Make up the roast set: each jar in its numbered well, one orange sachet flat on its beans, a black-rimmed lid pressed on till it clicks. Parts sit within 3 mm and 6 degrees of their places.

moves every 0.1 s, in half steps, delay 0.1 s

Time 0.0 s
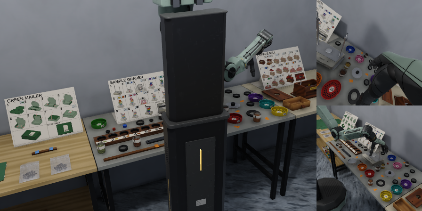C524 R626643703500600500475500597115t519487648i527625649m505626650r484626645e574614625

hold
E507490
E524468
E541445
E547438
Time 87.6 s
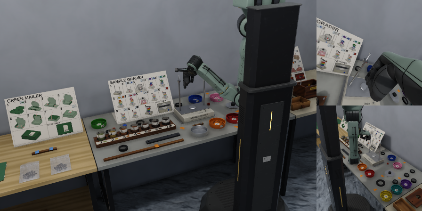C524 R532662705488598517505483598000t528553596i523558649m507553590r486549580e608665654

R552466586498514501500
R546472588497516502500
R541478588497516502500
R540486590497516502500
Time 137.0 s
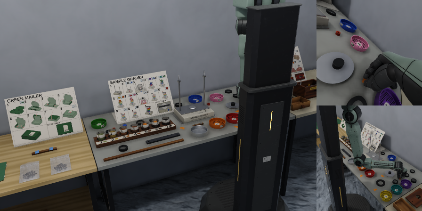C524 R637719764499600502445498584000t519543649i531561649m508563649r487549578e617665665

R461506508
R467506506
R475506504
R484506502
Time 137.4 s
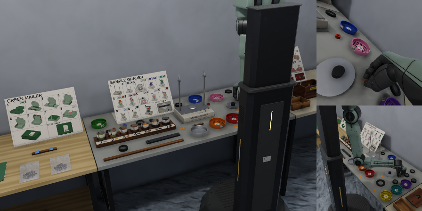C524 R630719766499600502445498584000t519543649i531561649m508563649r487549577e616665664

hold
hold
hold
R499502498t501504499i500502500m500501500
R499496498t501497499i500509501m500508501r500500501
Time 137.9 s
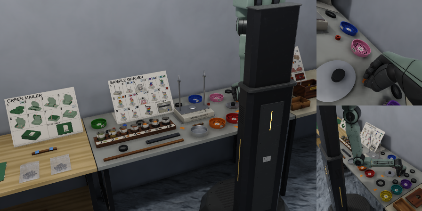C524 R629719766499600502445498583000t519543649i531561649m508563649r487549577e616665664

R500476500t500489500i500517501m500513500r500500502
R502454503t500486500i500518501m500516500r500500503
R512438509i500512500
R520436512
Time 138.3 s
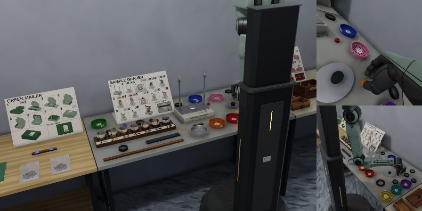C524 R629714766499600502445498583022t519535649i531577650m508576649r487548579e616665665

R515460509
R505488503
R500500500
hold
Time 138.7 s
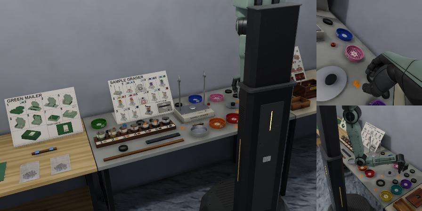C524 R632705768499600502445498583032t519530649i531582650m508581650r487548580e618664668

hold
Rt500496501i499506501m500496498
Rt500483503i497520503m499481484
Rt500469501i494533501m499471461
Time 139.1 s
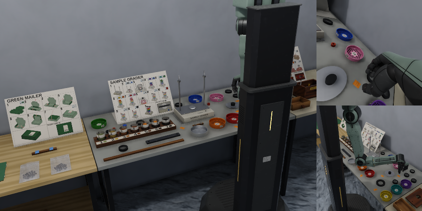C524 R632705768499600502445498583035t519528649i530586651m508578648r486548580e618664668

Rt500466498i492533497m500478449
Rt500474496i493522495m501492462
Ri495510497
Rm500501494
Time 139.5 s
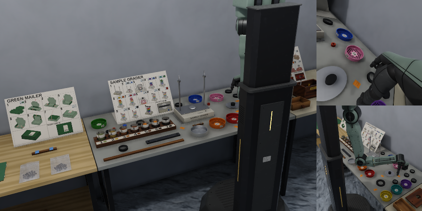C524 R632705768499600502445498583078t519490648i521624649m508552593r487548580e618664668

hold
Rt500506501i499499500
R499496498500506500500t500510501i500496501
R499496498500514500500t500512501i500494501
